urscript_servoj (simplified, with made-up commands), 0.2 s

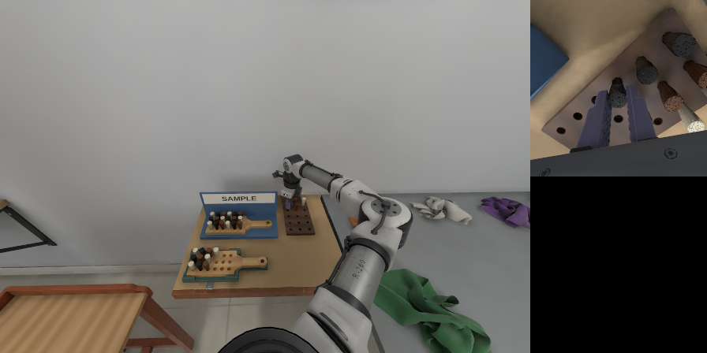R joints 47 94 -101 79 96 -80 -32, 832 -82 54, 0 -1 -100, 90 -45 0, 17. Torso joints 642. Base. Camera 257 4 647, 80 3 -60, 4 -100 0
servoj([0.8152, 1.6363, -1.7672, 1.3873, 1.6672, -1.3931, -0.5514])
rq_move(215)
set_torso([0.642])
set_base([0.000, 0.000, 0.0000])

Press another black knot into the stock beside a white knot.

servoj([0.8159, 1.6381, -1.7652, 1.3881, 1.6687, -1.3953, -0.5513])
rq_move(255)
